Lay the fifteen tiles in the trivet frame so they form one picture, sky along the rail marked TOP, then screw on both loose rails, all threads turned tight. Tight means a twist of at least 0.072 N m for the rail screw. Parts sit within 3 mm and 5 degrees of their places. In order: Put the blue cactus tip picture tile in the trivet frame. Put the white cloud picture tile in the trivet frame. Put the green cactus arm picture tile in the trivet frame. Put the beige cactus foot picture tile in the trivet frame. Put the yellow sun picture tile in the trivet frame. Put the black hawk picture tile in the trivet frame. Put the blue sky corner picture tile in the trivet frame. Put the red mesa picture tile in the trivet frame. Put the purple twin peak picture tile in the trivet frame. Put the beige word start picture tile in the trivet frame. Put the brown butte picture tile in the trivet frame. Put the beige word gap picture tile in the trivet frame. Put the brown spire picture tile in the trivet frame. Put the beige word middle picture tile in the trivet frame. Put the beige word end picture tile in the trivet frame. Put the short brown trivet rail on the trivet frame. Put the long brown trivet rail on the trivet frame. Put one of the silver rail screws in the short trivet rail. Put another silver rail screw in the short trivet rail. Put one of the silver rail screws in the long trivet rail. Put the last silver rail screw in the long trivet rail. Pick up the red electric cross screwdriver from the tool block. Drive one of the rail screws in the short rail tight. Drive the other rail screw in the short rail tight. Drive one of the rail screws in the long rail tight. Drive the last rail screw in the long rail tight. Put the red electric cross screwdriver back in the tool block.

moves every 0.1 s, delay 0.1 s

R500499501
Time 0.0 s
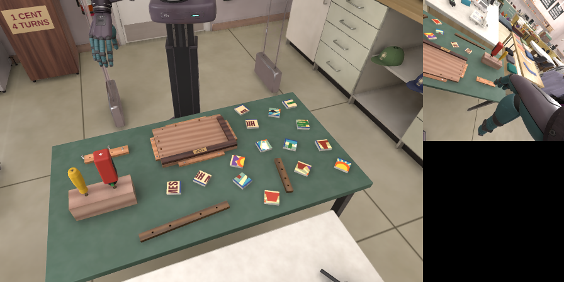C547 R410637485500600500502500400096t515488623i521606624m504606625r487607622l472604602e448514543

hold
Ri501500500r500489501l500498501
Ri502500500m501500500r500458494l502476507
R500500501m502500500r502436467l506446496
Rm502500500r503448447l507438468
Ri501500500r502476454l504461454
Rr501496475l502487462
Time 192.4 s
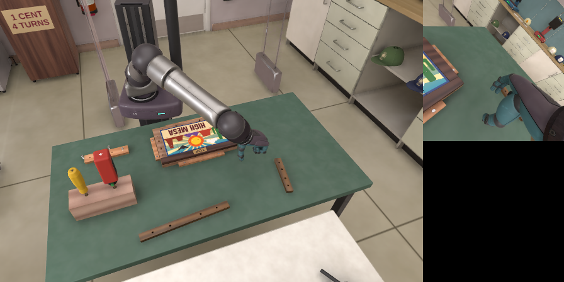C547 R539693412499600500587501550058t515510625i524583626m507583625r490540566l478540559e454627453

R566503470500532496500
R553506476499526497500
R535508485499517497500
R519508492
hold
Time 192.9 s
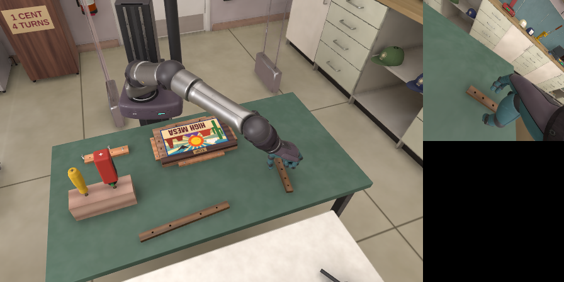C547 R561695402502600501599498516058t515510625i524583626m507583625r490540566l478540559e467639453

hold
hold
hold
hold
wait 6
R499504501t500511500i500489500m500489500
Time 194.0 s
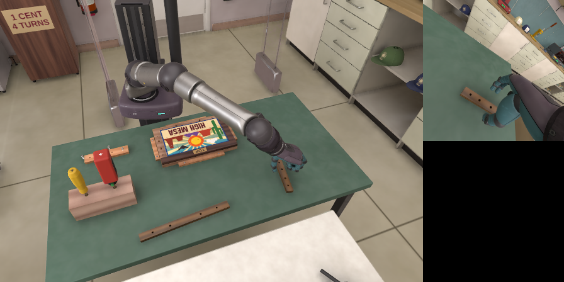C547 R562696402503600500599497514058t515510625i524583626m507583625r490540566l478540559e468639453

R499509501500501500500t500504500i500498500m500498500
R499514501i500497500m500497500
R499516501t500504500i500495500m500495500
R499516501t500504500i500494500m500495500
R499514501i500495500m500495500
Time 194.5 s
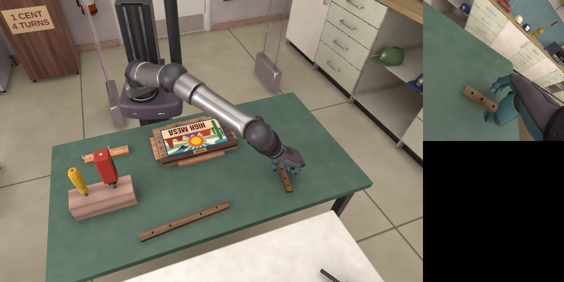C547 R562701402503600500599497513041t515518625i524574626m507574625r490540566l478540559e467640452

R499509501t500503499i500497499
Rt501508499i499495499m500496499r500500499l501500499
Rt500503500i500498500m500499500r500500501l501500500
Rt500500501i500501500
Rt500497500r500500501
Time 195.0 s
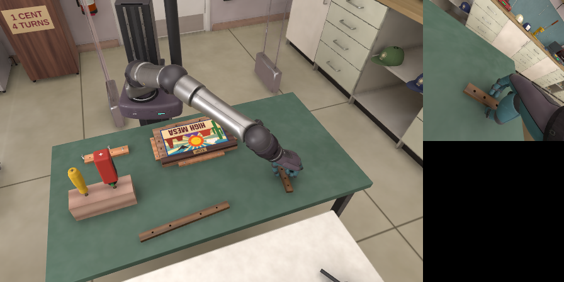C547 R562703402503600500599497513034t515522625i524571625m507572625r490540566l479540559e467641452

hold
Rt500506500i500494500m500494500
Rt500511500i500490500m500489500
Rt500505500i500499500m500498500r500500499
Rt500503500i500497500m500496500r500500499
Rt500504499m500498499
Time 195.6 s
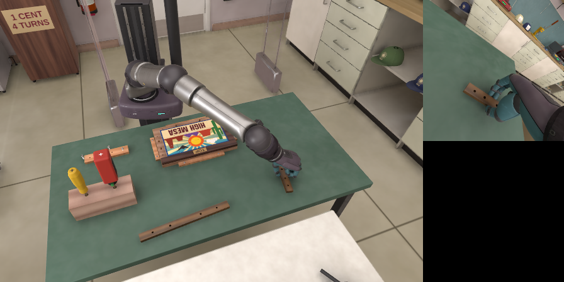C547 R562703402503600500599497513023t515528625i524566625m507566626r490540566l479540559e467641452

Rt501511497i499493499m499493498r500500498l500500498
Rt501517495i499492498m499492497r500500497
Rl500500497
R499497501t501516495i499491497m500491497r500500497
R499488501r500500497l501501498
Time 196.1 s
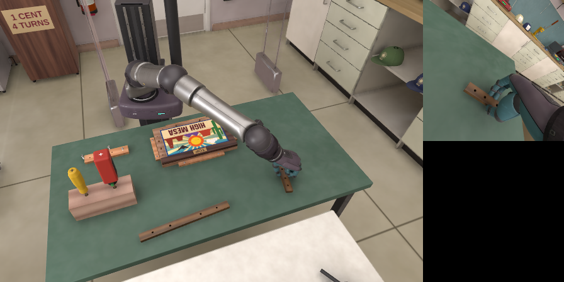C547 R562703402503600500599497513019t515530624i524564625m506564625r490540563l479540556e467641452

R497477501500500501500l501501498
R487466504500499501500i499492498r500500497l500501498
R475461508
R459468513500498500500r500501497l500500498
R447480517500497500500e456449512
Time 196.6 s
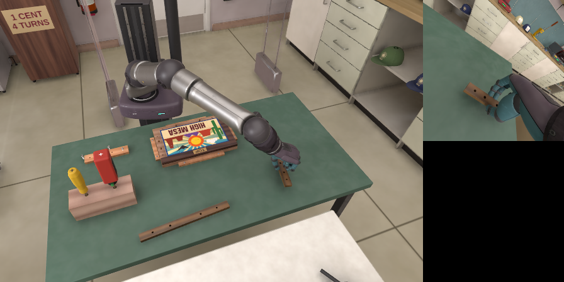C547 R557693403502600500599498514019t515530624i524564625m506564625r490540559l479541553e463633454

R438491519500497500500l500501498
R435497520500497500500r499501498
R433498520500497500500
R433499521500497500500
R433499521500497500500r500502499l500500499
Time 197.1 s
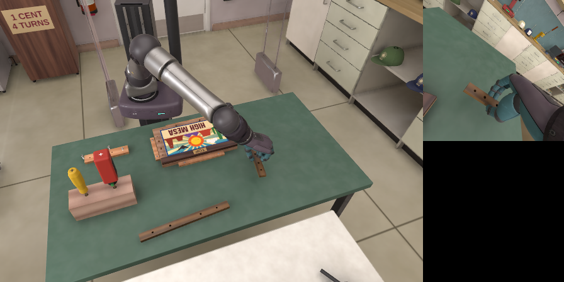C547 R533691410503600500598497518019t515530624i524564625m506564625r490542556l478542551e443615459

R433499521500497501500
R434499521501496501500
R433500520
R434500520501497500500
R433499520500497500500
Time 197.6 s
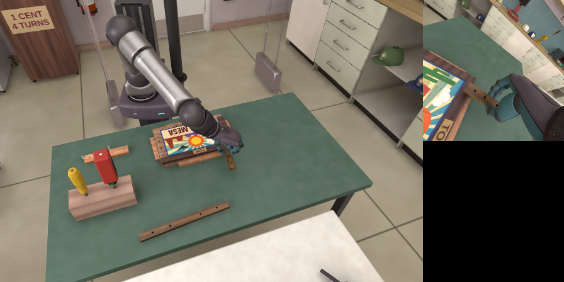C547 R508691418502600500598498522019t515530624i524564625m506564625r490543555l478542551e427605468

R434499521500496500500e471481531
R434499520e475482532
R434500520501497500500e478484532
R434499520501497500500
R434499520501497500500
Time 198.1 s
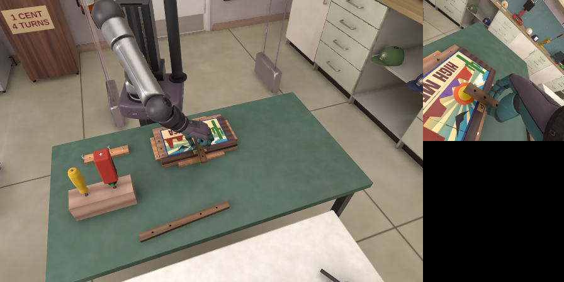C547 R486691424503600500597497526019t515530624i524564625m506564625r490543555l478542551e418599478

R434499521500496500500
R434499520
R435500520500497500500
R440503518500497500500
R449507516
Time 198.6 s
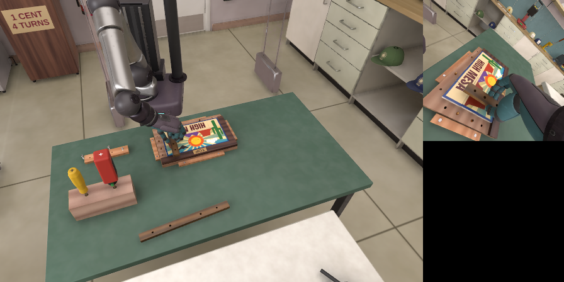C547 R461691432503600500595497530019t515530624i524564625m506564625r490543555l478542551e412594490

R465509511
R480509507501499501500
hold
R497503502
hold
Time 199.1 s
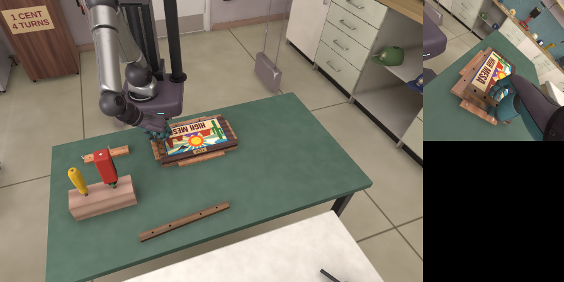C547 R450694435503600501595497531019t515530624i524564625m506564625r490543555l478542551e411594494

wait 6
R500500501
hold
hold
hold
R499503501
R497506501
R497508501500499500500
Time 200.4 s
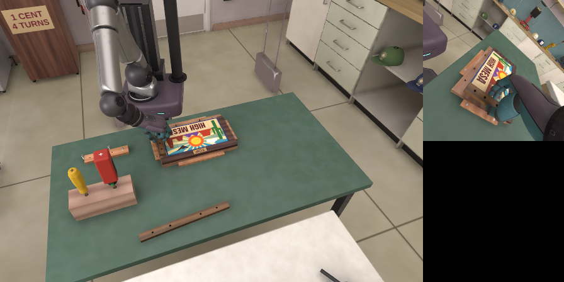C547 R450695435502600501595497531019t515530624i524564625m506564625r490543555l478542551e410594493

R498508501
R500506500
R501504500
R501502500
R501502501
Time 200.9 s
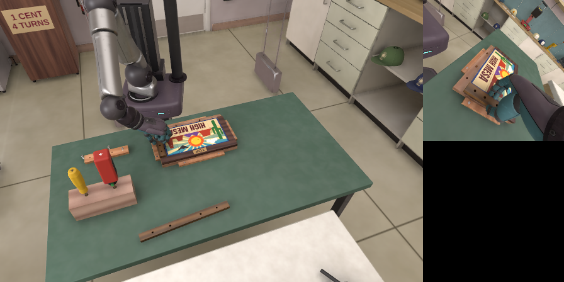C547 R450697435502600501595497532019t515530624i524564625m506564625r490543555l478542551e410594491

hold
hold
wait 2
Rt501508498i499496499m500496498
Rt500501500i500499500m500499500
Rt500498500i500502500m500502500
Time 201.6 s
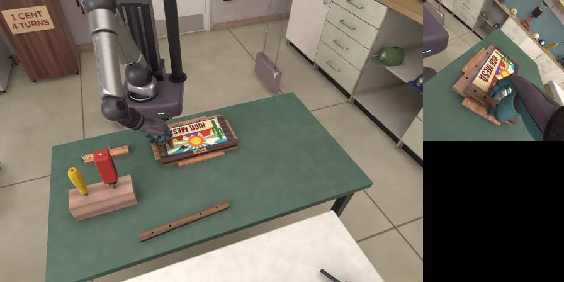C547 R450698435502600501595497532020t515529624i524564625m507564625r490543555l478542551e410595491

Rt500496500i500504500m500504500
Ri500504500m500504500
Rm500504500
Rm500502500r500499502l500499501
Rt500499500i500501500r500498506l501498505
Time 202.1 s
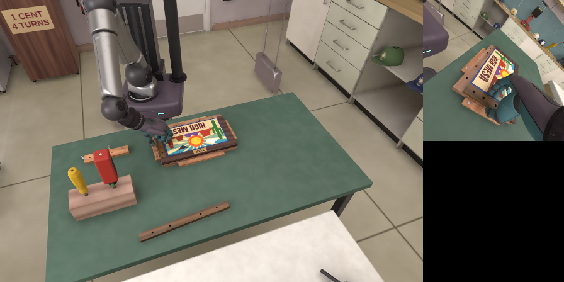C547 R450698435502600501595497532028t515525624i524568625m507568625r490543555l478542551e410595491

R499498501r500498505l500498504
R499496501r500498507l501499506
R499491501
R500485501r500499505l501500504
R500481501r500500502
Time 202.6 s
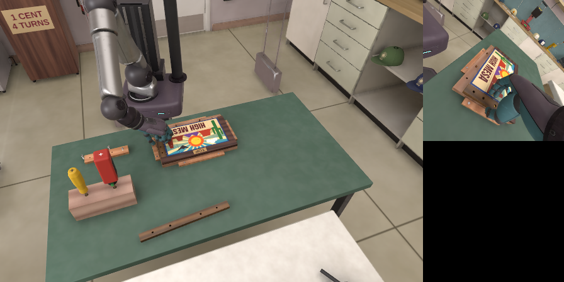C547 R450697435502600501595497532030t515525624i524569626m507569625r490540564l479539558e410594492

R500480501
R499484501
hold
hold
hold
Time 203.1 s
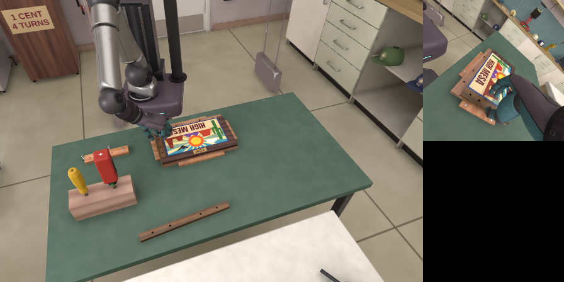C547 R450691435502600501595497532030t515525624i524569626m507569625r490540566l479539559e411593495

hold
R500499501
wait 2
R504500488500507499500t500497500i500503500m500503500
R510500474500515499500
R516501456500525500500t500497500
R521501443500532500500
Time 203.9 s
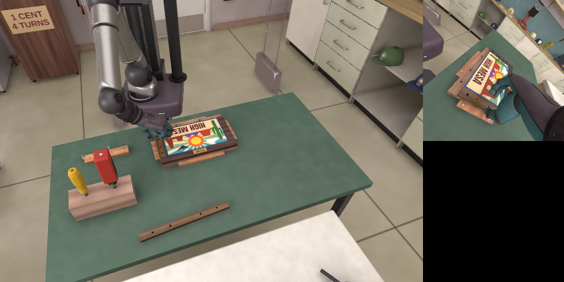C547 R452691431503600501597497525035t515522624i524572626m507572625r490540566l479539559e411594492

R524501435499537500500
R526501430499540500500
R527500429499541500500
R528500428499541499500
R528500428499541499500
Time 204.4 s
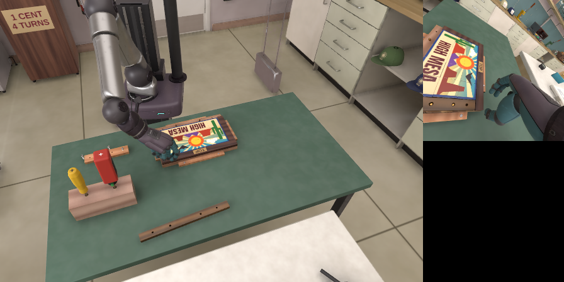C547 R461691406502600500597498477036t515521624i524572626m507572625r490540566l479539559e413598482

R528501428499542500500
R528501428499542500500
R528501428498541500500
R527501429498540500500
R526502432498539500500
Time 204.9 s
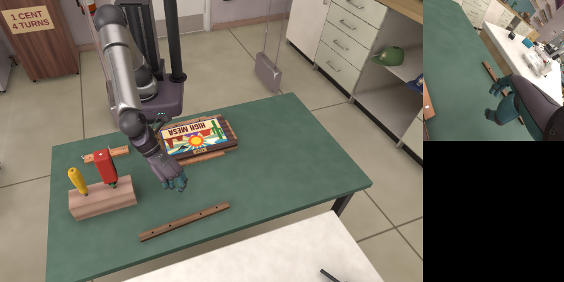C547 R470692381502600500575498434036t515521624i524572626m507572625r490540566l479539559e422602472

R523504442498533500500
R519507455498526500500
R512508472498517500500
R505507485
R501505495
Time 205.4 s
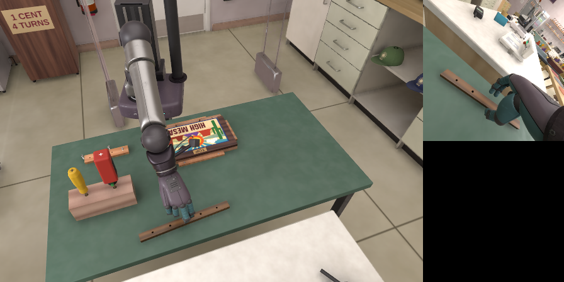C547 R479695360502600498542498409036t515521624i524572626m507572625r490540566l479539559e441611464

hold
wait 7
R499498501
hold
hold
R499507501
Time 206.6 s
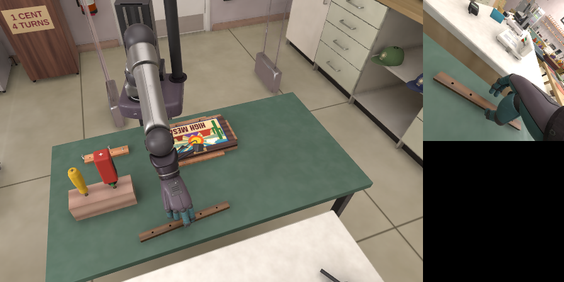C547 R479696358501600497539497408036t515521624i524572626m507572625r490540566l479539559e443612463

R499516500
R498522501
R498521501
R499515501
R499508501
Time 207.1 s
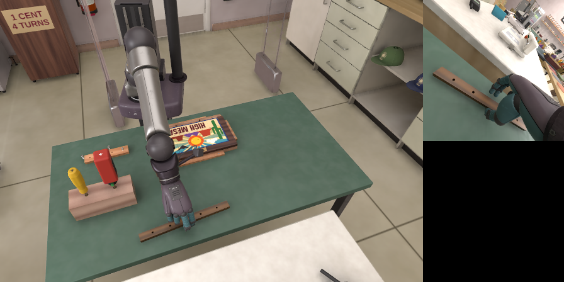C547 R479702358501600497539497408036t515521624i524572626m507572625r490540566l479539559e443613461

hold
hold
hold
Rt500506500i500493500m500494500
Rt500503500i500498500m500499500
Rt501508499i499496499m500496499r500500499l500500499
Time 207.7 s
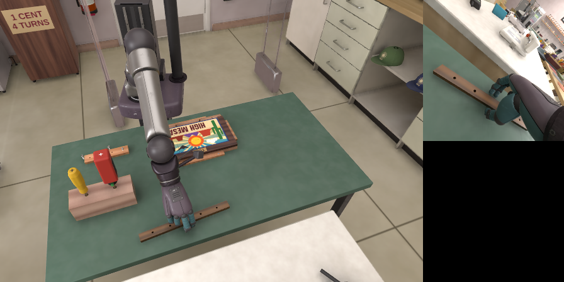C547 R479703358501600497539497408029t515525624i524568626m507569625r490540566l479539559e443614460

Rt500504500i500494500m500495500r500500501l500500501
Ri500495500m500495500
Rt500502500i500496500m500496500r500500501
Rm500499500
Rt501508498i499496499m499497499r500500498l500500498
Rt501514496i499493498m499494497r500500497
Rt501516495i499492498m499493497l501500497
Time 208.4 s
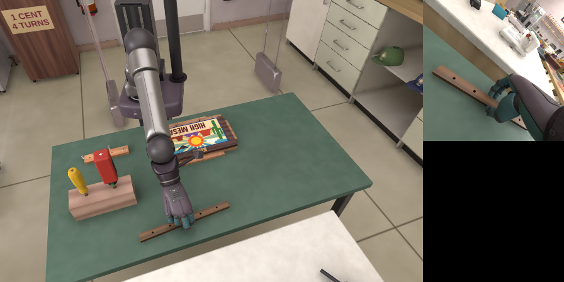C547 R479703358501600497539497408021t515528624i524564625m506565625r490540566l479539560e443614460

R499497501t501516495i499491497m500492497r500500497l501501497
R499487501r500500497
R499475503500499500500r500500497l500500498
R499465511500492500500r500500497l500500498e491487512
R498462522501484501500
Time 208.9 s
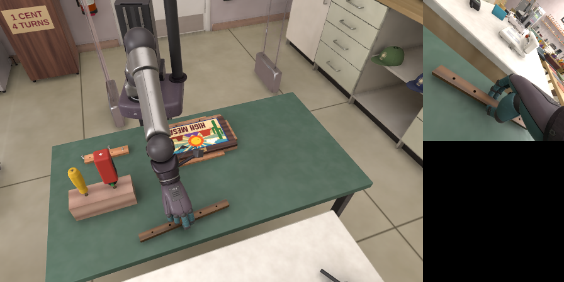C547 R479700358501600497540497408019t515530624i524563625m506564625r490540561l479540555e442612462

R497471532501475501500i499492498r500501497l500501498
R497481539501468500500
R497491543500465500500r500501498l500501498
R498495545500463499500
R498497546500463499500r499501498l500501498
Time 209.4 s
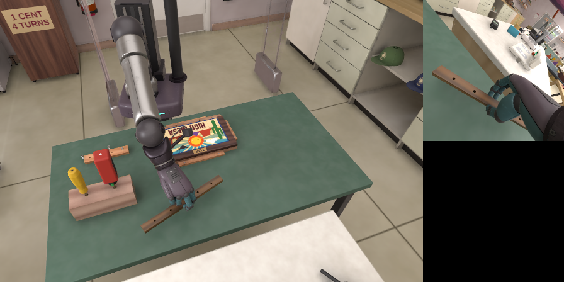C547 R478691370501600498568498427019t515530624i524564625m506564625r490541558l478541552e429606467

R498498547500462499500
R498499546500462499500
R498499547500462499500r500502499
R497500546500463500500
R497499546501463500500
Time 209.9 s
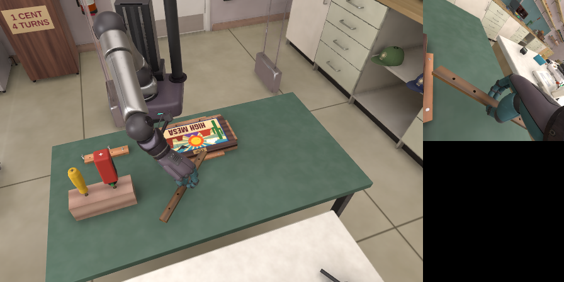C547 R478691388502600499595498468019t515530624i524564625m506564625r490543556l478542551e418604469

R497499546501463500500
R497499546501463500500
R497500546501463500500
R497500546501463500500
R497499546501463500500
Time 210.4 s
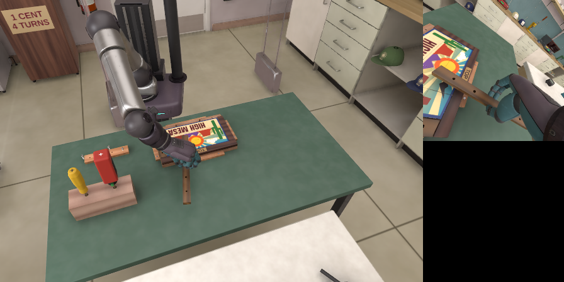C547 R477691405502600500599498516019t515530624i524564625m506564625r490543555l478542551e414604469

R497499546501463499500
R497499546500463500500e503499502
R497499546500463500500e504498502
R498499546500463500500e506498503
R498499546501463500500
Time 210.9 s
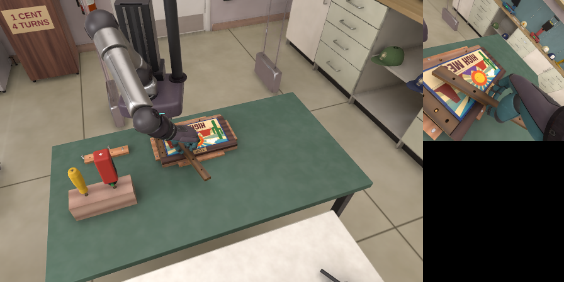C547 R477691422502600501580498560019t515530624i524564625m506564625r490543555l478542551e414603470

R498500546501463500500
R497500546501463500500
R497500546501463500500
R497499546500463500500
R497499546500463500500
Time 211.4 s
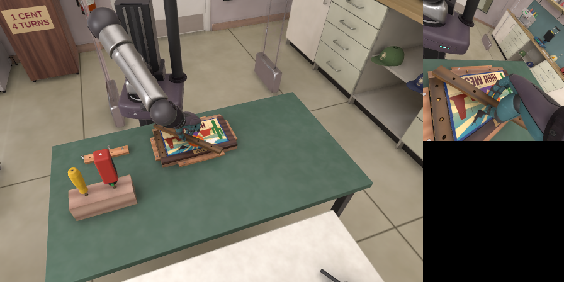C547 R476691439501600502542497591019t515530624i524564625m506564625r490543555l478542551e416602472

R497499546500463500500
R497499546501463500500
R497500545501463500500
R498502544500464501500
R497506541500467501500
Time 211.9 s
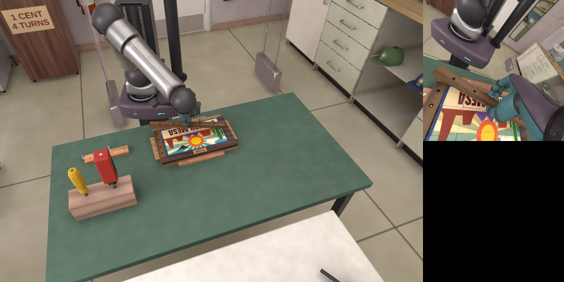C547 R476691456500600503494497600019t515530624i524564625m506564625r490543555l478542551e419600476

R498508531500476500500
R498508519501486500500
R499506508
hold
R499501501500499500500
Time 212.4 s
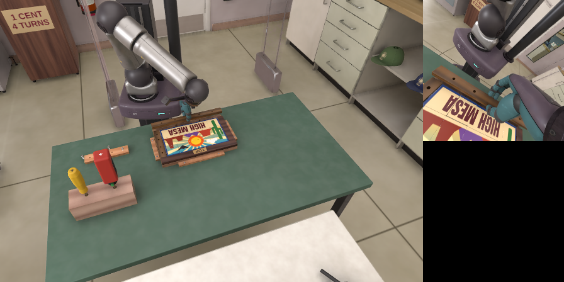C547 R475694466499600503469497595019t515530624i524564625m506564625r490543555l478542551e421600476

R499500501
hold
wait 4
Rt503516496i498491497m500493498
hold
hold
